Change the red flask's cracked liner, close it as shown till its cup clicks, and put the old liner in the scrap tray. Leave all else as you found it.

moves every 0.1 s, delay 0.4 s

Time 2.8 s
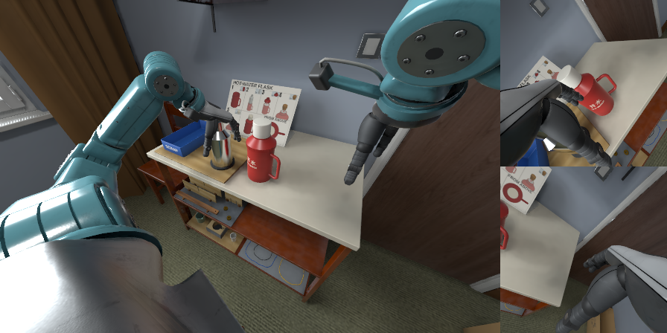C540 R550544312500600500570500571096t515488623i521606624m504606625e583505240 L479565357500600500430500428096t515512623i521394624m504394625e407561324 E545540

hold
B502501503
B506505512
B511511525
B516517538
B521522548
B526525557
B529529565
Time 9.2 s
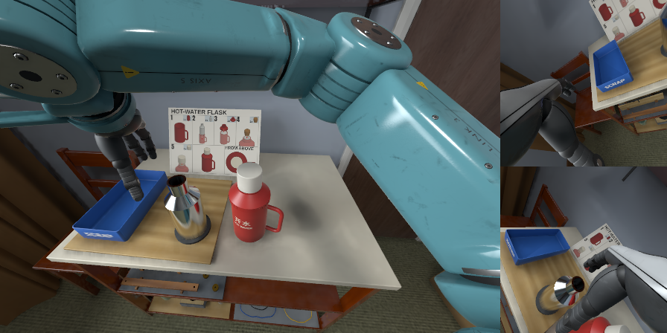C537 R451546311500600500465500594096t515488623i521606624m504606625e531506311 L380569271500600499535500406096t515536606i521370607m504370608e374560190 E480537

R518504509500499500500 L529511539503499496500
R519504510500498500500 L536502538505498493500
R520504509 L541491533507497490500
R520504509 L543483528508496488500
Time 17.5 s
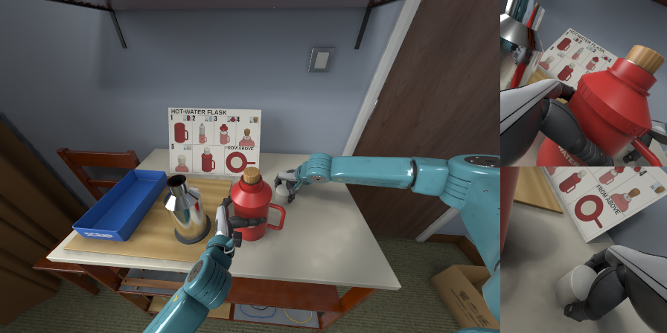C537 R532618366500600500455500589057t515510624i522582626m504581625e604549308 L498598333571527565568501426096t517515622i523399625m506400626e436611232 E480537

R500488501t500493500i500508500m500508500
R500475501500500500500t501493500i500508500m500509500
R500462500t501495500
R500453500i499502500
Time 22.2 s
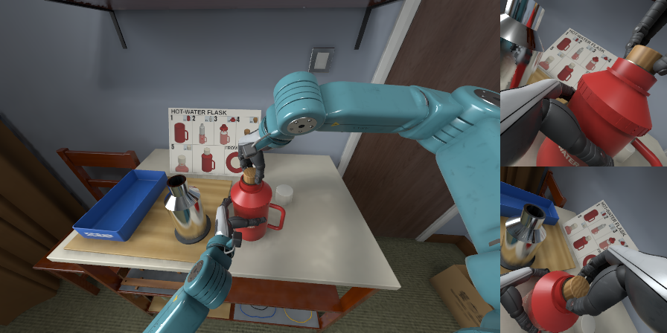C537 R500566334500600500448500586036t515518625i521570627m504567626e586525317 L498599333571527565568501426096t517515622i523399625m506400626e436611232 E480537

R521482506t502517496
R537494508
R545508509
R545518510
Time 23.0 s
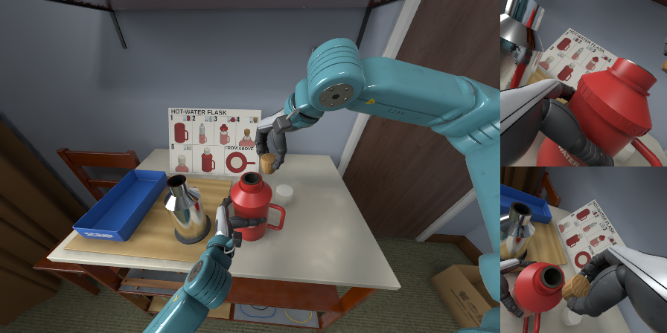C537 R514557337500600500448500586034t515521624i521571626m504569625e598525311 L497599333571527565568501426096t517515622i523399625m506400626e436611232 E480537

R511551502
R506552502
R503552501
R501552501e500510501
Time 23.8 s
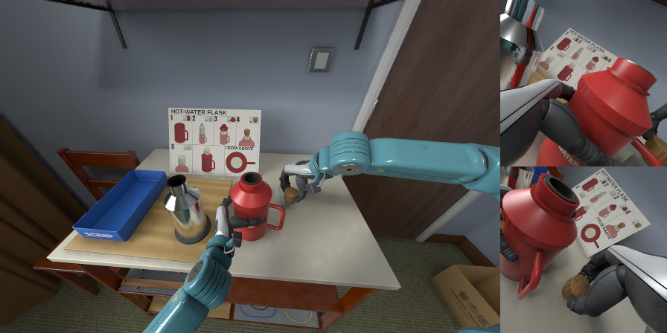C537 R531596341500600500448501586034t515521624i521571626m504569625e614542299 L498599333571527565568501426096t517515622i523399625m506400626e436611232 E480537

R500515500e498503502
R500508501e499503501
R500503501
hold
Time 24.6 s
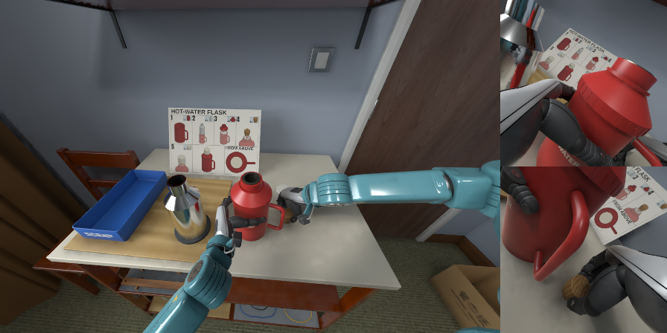C537 R531616341500600500448500586036t515520624i521571626m504569626e612547301 L498598333571527565568501426096t517515622i523399625m506400626e436611232 E480537

Rt500499500i500502500m500502500
Rt500499500i500503500m500503500
R500499500t500498500i500503500m500503500
R500489500500502500500t500492500i500508500m500510500
R500475501500505500500t500487500i500513500m500515500
R500460501500510500500t500487500i500514500m500516500
R499450501500515500500t500492500
R499446500500519500500
R497446499500519500500
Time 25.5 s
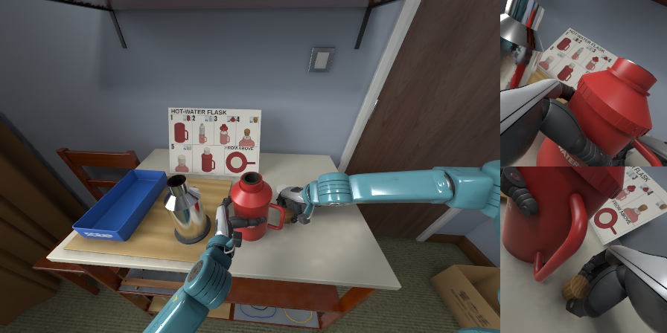C537 R531614341500600500449500586044t515516624i521576626m504574626e612547301 L498598333571527565568501426096t517515622i523399625m506400626e436611232 E480537

R493446499500519499500e481480518
R488447498500519499500e474475522
R481449497500520500500e463474526
R473454495499519500500e456471527
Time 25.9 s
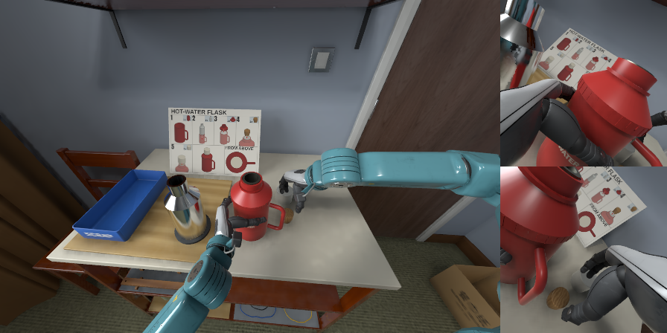C537 R531592341499600500471500596071t515504624i521590626m504589626e610540303 L498598333571527565568501426096t517515622i523399625m506400626e436611232 E480537

R463462493499519499500e444466527
R456471492500519499500e438458520 Le500500500
R451483490500519500500e433455511
R452495491500518500500e435459503
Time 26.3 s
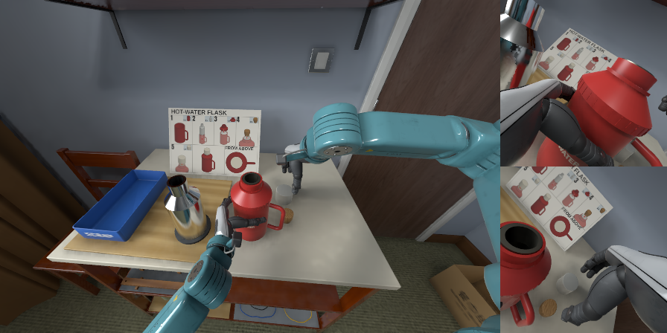C537 R527573340499600501495499600071t515504624i521590626m504590625e601533310 L498599333571527565568501426096t517515622i523399625m506400626e436611232 E480537

R466512494500516500500e452472499
R483525497500513500500e469483497
R496527499500508500500e484492498
R499521501500507500500e490494498
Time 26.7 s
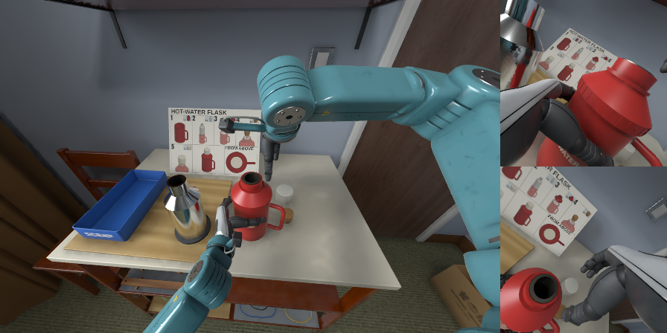C537 R507560336500600500525500597071t515504624i521590626m504590625e570512318 L498598333571527565568501426096t517515622i523399625m506400626e436611232 E480537

R500512501500523501500e478489495
R500505501500543500500e462481489
R500500501500554500500e456481486
R500499500500557500500e461492490
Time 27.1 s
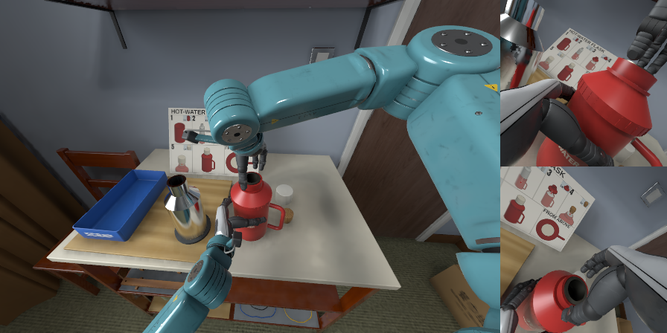C537 R500568334501600500540500591071t515504624i521590626m504590625e561508318 L498599333571527565568501426096t517515622i523399625m506400626e436611232 E480537

R501499500500557500500
R501500500500553499500
R500501501500533499500
R500501501500512500500
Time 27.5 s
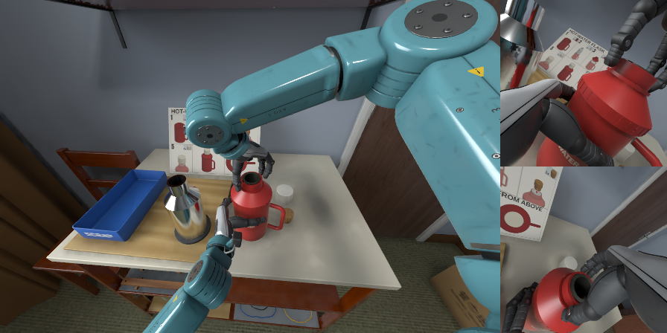C537 R500571335500600500581500559071t515504624i521590626m504590625e548501314 L498598333571527565567501426096t517515622i523399625m506400626e436611232 E480537

hold
R500500500500500500500
hold
hold
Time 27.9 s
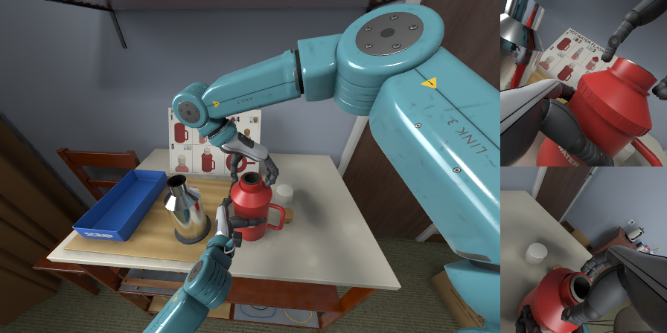C537 R500571335500600500600500493071t515504624i521590626m504590625e539505313 L498599333571527565568501426096t517515622i523399625m506400626e436611232 E480537

R501500501t500506500i500496500m500494500
R502500501t500511500i500491500m500489500
Rt500512500i500490500m500488500
Rt500511500i500490500m500488500
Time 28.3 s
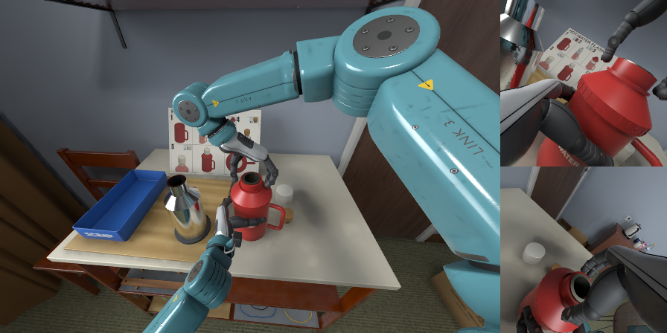C537 R500571334500600500600500491071t515504624i521590626m504590625e539505314 L498599333571527565567501426096t517515622i523399625m506400626e436611232 E480537

Rt500498500i500489500m500488500
R500501500t500499500i500498500m500499500
R500505500t501512499i499494499m501497498
R499508501500498500500t502528496i499489497m501495497
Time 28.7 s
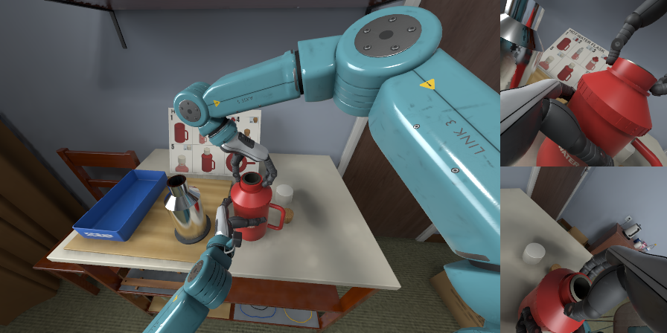C537 R501571335500600500600500491054t515511625i521581626m504579626e539505314 L498599333571527565567501426096t517515622i523399625m506400626e436611232 E480537

R499507501500492500500t502535493i499482496m501490497
R499506501500484500500t502533493e502494497
R500506501500476501500t500533492i499480496m500488498
R500506501500468500500
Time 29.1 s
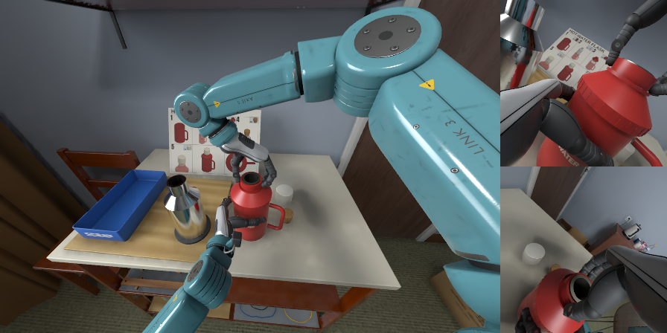C537 R501571335500600500600500492051t516511625i521577625m504578625e539505314 L498599334571527565568501426096t517515622i523399625m506400626e436611232 E480537

R499506502499457500500t493532492i501479495
R499505502499447500500t488532493
R499505502500442501500e535491499
R499506501500441501500t487532492m502491498e541494499
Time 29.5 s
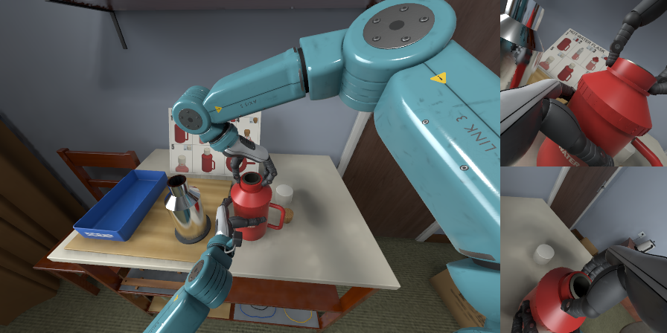C537 R501572335500600500599500516049t524513624i519578625m503576624e540503313 L498599334570527566568501427096t518515622i523399625m506400626e436611233 E480537

R500506499499442500500e546500500
R501506498499443499500t497533492i499481496m501489498e551507501
R501506498499443499500e556512500
R502506498499443499500e558520499
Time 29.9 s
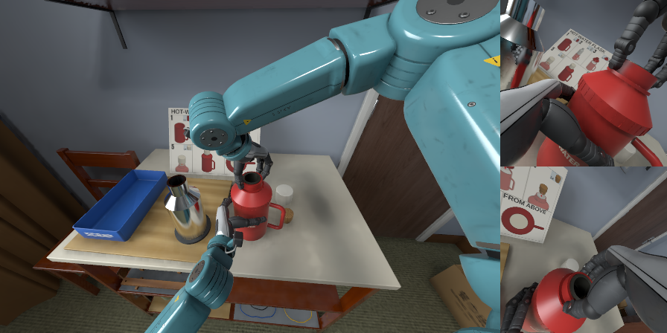C537 R500571335500600501563499578049t517512624i521577625m503577624e550499312 L498599334570527566568501427096t518515622i523399625m506400626e436611232 E480537

R503506499499444500500e555524496
R503506499499447500500
R503506500499465500500
R503506501499486500500
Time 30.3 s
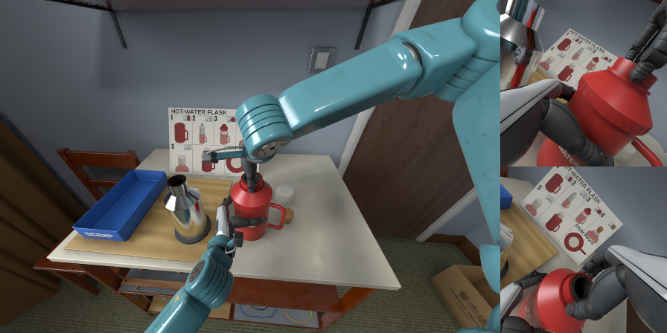C537 R500571335500600501486499599050t513513624i522577625m504578625e570500312 L498599334570527566568501427096t518515622i523399625m506400626e436611232 E480537

R502506501499497499500t501532493m500487498
hold
hold
R503504501t500518497i500489498m500493499
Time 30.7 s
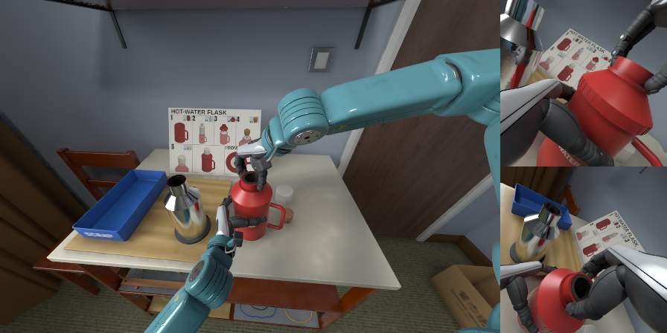C537 R500571334499600501432499574050t513513624i522577625m504578625e589508310 L498599334570527566568501427096t518515622i523399625m506400626e436611232 E480537

R503502501t500502500i500499500m500499500
R502500501t500499500i500501500m500501500
R502499500t499498500i500501500m500501500
R501499500t499498500i500501500m500502500
R501499500500501500500t499498500i500502500m500502500
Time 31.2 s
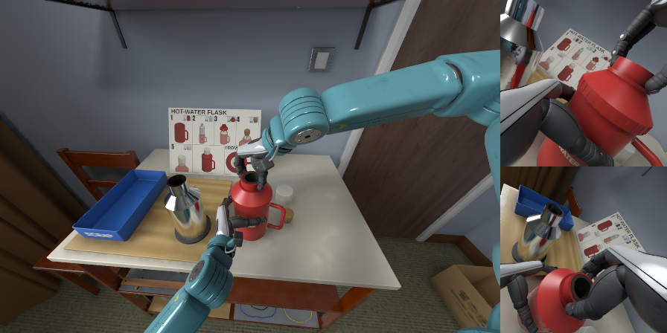C537 R500571334499600501432499573050t514513624i522577625m504578625e589508310 L498599334570527566568501427096t518515622i523399625m506400626e436611232 E480537

R501500501500505500500t500493500i499507500m500507500
R500500501500512500500t501493500i499511500m500510500
R499501500499529500500t501495500i499509500m500507500e477486503
R499501500499545500500i500503500m500503500
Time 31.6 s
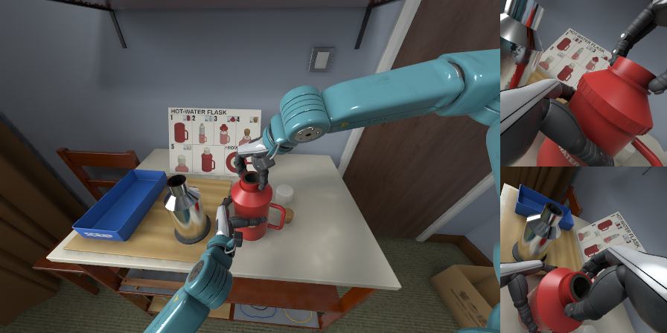C537 R500570334500600500432500573056t514510624i522580625m504581625e589508310 L498598333571527565568501426096t518515622i523399625m506400626e436611232 E480537

R500500501500553500500e450476503
R500500501501555499500
R500500501500555499500
R500501501500555499500e447493500
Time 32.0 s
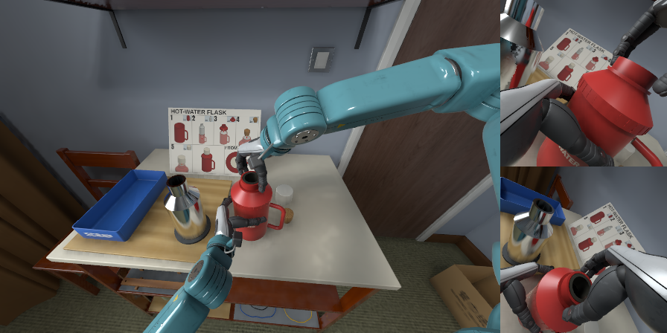C537 R500570334500600500449500586071t514504624i521590625m504590625e585505311 L498599333571527565568501426096t518515622i523399625m506400626e436611232 E480537

R500500501500555499500t501501500
R500500500500555499500
R500501500500555500500
R500501500500555500500e470510501
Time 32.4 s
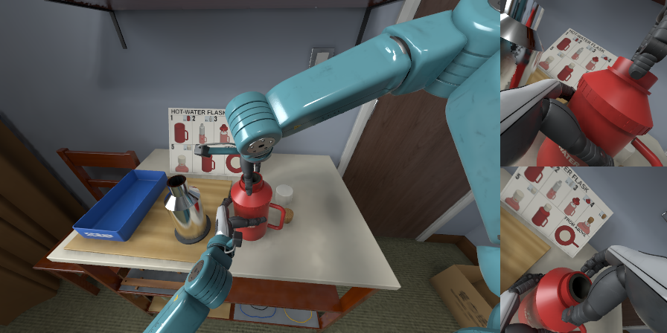C537 R500571335499600499533501594071t515504624i521590625m504590625e558497312 L498599334571527565568501426096t518515622i523399625m506400626e436611232 E480537

R500501500500555500500
R500500500500554499500
R501501501500554499500
R501501501500554500500
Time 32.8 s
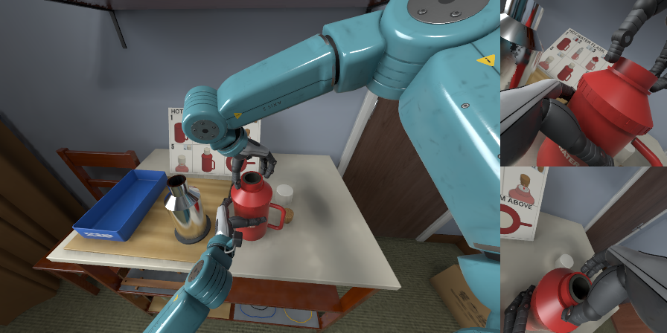C537 R500570335500600500586500550070t515504624i521590625m504590625e546499312 L498599333571527565568501426096t518515622i523399625m506400626e436611232 E480537

R501501500500554500500e502511506
R500500500500554500500
R500500500500555500500e520510510
R501500500500555500500
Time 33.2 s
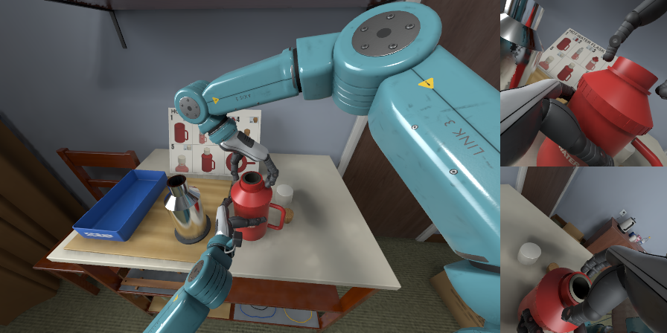C537 R501571335500600500596500473070t515504624i521590625m504590625e538505313 L498599333571527565568501426096t518515622i523399625m506400626e436611232 E480537

R501501500500554500500
R500500500500554500500e545501504
R500500500500555501500e553502502
R500500500500555501500e556499496
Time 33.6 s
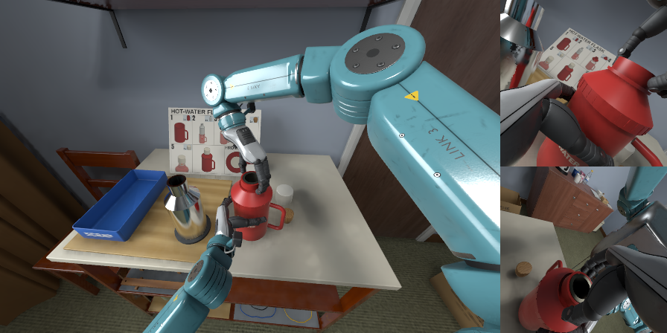C537 R501570334500600500548500412070t515504624i521590625m504590625e542510317 L498598333571527565567501426096t518515622i523399625m506400626e436611232 E480537

R500500499500555501500e554498492
R500500499500555501500e552496487
R500500500500554501500e549497484
R499499500500550501500e540495483
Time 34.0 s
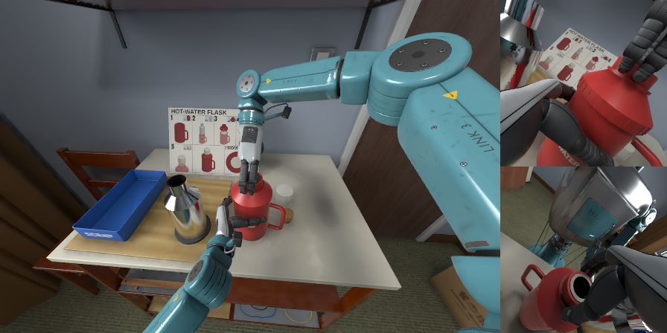C537 R501571334501600500462501408070t515504624i521590625m504590625e565510318 L498599333571527565567501426096t518515622i523399625m506400626e436611232 E480537

R499499499500532501500
R499499499501512501500
hold
R500501500500500500500
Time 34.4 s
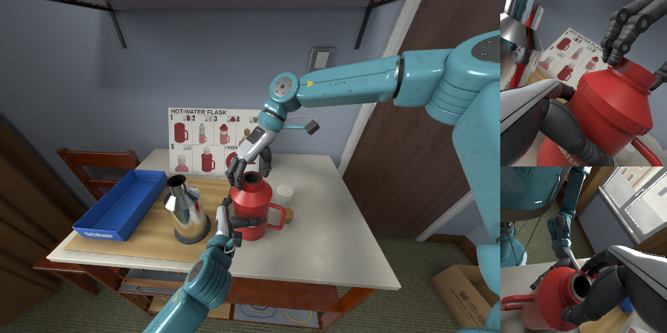C537 R501571334501600500411501454070t515504624i521590625m504590625e580509314 L498599333571527565567501426096t518515622i523399625m506400626e436611232 E480537

hold
hold
Rt500506500i500495500m500494500
R500500501t500512500i500489500m500489500
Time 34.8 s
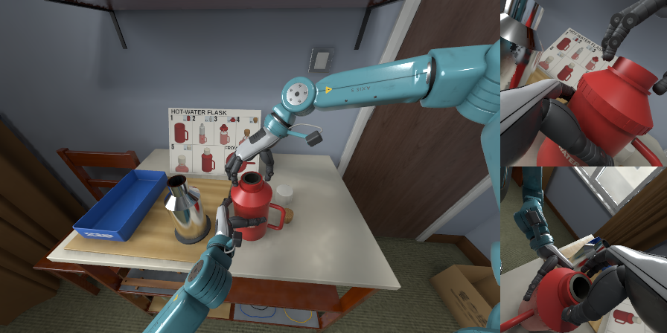C537 R500571334500600500402500481070t515504624i521590625m504590625e586507311 L498599333571527565567501426096t518515622i523399625m506400626e436611232 E480537

Rt500512500i500488500m500488500
R500500501500496500500t500511500i500488500m500488500
R500500500500477500500t500499500i500499500m500498500
R501500500500457499500t500511499i499493499m500498499
R501501501500447500500t500523496i499486498m500494498
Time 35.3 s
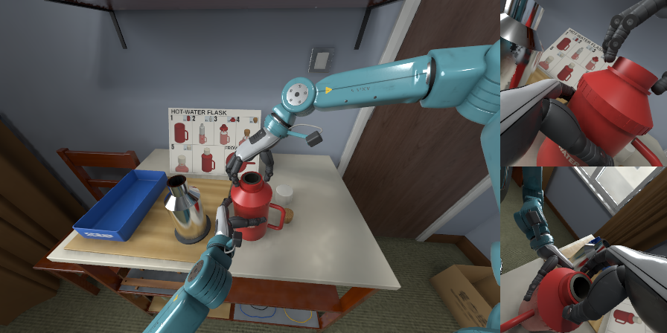C537 R500571334500600500402500481061t515509624i521585625m504585625e586507311 L498599333571527565567501426096t518515622i523399625m506400626e436611232 E480537

R501501501500444500500t501532493i499479496m500490497
R501500500500444500500i500479496
R500500500500444500500t501531492i500476495m501487497
R500500500500444499500
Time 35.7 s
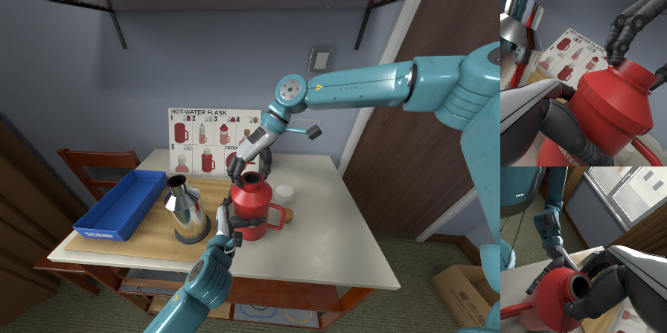C537 R500571334500600500412500452053t516512625i521581626m504580626e581512315 L498599333571527565568501426096t518515622i523399625m506400626e436611232 E480537

R501500500500443499500
R501500500501443499500e456493496
R500500501501444499500e463481489 Le499500501
R500500501501444499500t501533492i499479496m501489498e472480488
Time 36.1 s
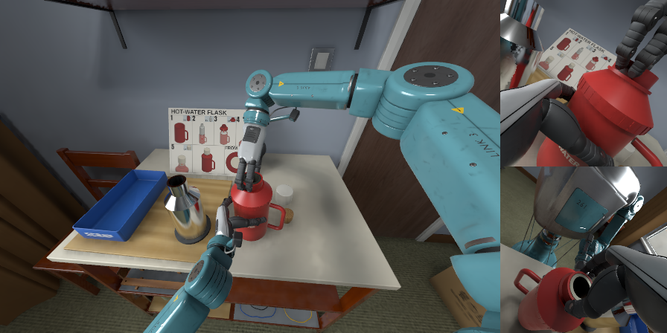C537 R501571334499600500484500401050t516515624i521580625m503579625e557519322 L498599333571527565568501426096t518515622i523399625m506400626e436611232 E480537

R501500501500444499500
R501500501500444500500e492482491
R500500501500444500500e497476489
R500500501500444500500
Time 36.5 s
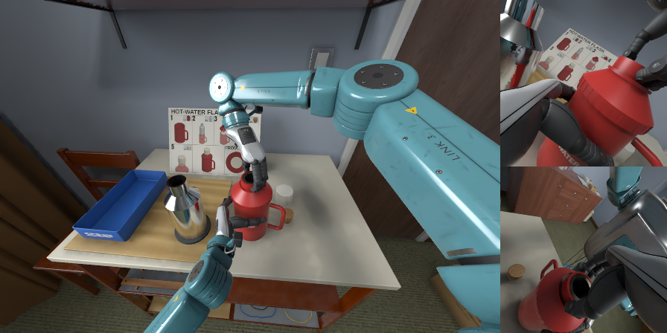C537 R501570334500600500560500420050t516514624i522579625m503578625e542514318 L498599333571527565568501426096t518515622i523399625m506400626e436611232 E480537

R500500501500444500500
R500500501500444500500e520477491
R500500500500444500500
R500500500500445500500e533484494
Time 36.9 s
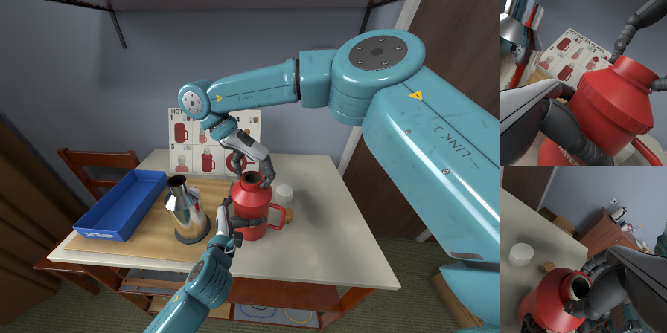C537 R501570335500600500599500489050t516514624i522579625m503578625e541506315 L498599334571527565568501426096t518515622i523399625m506400626e436611232 E480537

R501500500500445500500t500532492
R501500500500444500500
R500500500499444501500
R501500500499444501500
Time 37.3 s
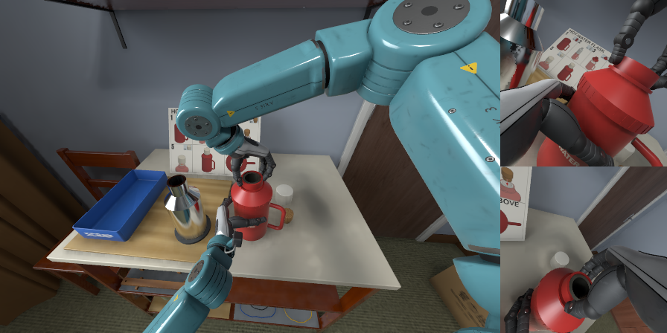C537 R500570335500600500582500557050t516514624i522579625m504578625e547500313 L498599334571527565568501426096t518515622i523399625m506400626e436611232 E480537

R501500500500444501500
R501500500500444501500
R501500500499448501500
R501500500500467501500
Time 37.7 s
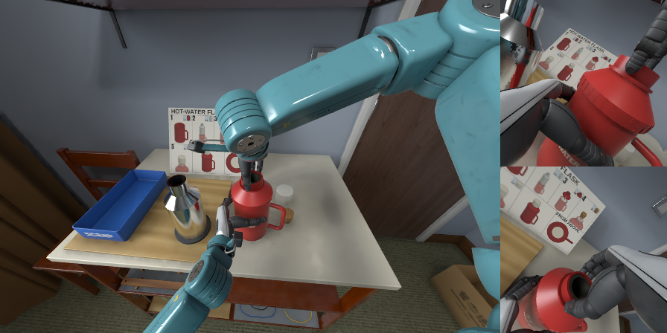C537 R500570334501600500506500600050t516514624i522579625m504578625e572501313 L498599333571527565568501426096t518515622i523399625m506400626e436611232 E480537

R500500501500487501500
R500500501
hold
hold
